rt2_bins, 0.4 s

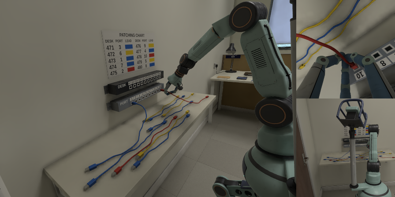R 532 -120 107, 56 4 -83, 76 39 53, 0, tips 0 -9 147, 4 2 142, -9 4 147. Base. Camera 42 728 413, 57 -75 -33, -80 -59 -6

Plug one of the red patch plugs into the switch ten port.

0 130 131 134 128 128 126 255 128 128 128 128 128 128 128 128 128 128 128 128
